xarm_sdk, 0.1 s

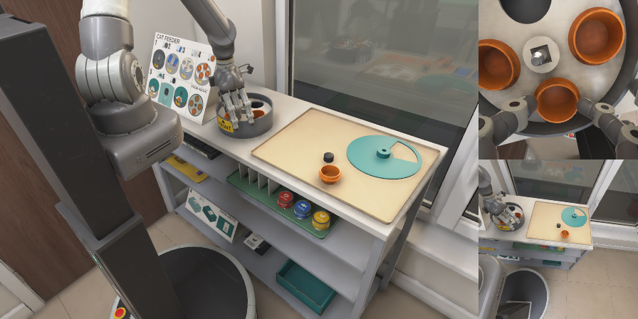R 469 57 83, -1 -2 -100, -38 -92 2, 48, tips 0 -38 176, 30 95 176, 0 33 178, -30 94 176. Base. Camera -212 -649 649, 54 56 -63, 66 -75 -9
arm.set_servo_cartesian([468.7, 56.6, 83.0, 178.8, -0.1, -22.5])
arm.set_gripper_position(269)
arm.move_thumb(0.0, -38.1, 175.7)
arm.move_index(30.3, 94.8, 176.0)
arm.move_middle(0.0, 33.4, 178.0)
arm.move_ring(-30.3, 94.4, 176.3)
base.move(0.0, 0.0, 0.0)

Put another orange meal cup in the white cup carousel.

arm.set_servo_cartesian([468.8, 56.1, 79.9, 178.9, -0.2, -22.5])
arm.set_gripper_position(194)
arm.move_thumb(0.0, -37.6, 175.2)
arm.move_index(30.3, 94.8, 175.7)
arm.move_middle(0.0, 32.0, 177.5)
arm.move_ring(-30.3, 94.9, 176.0)
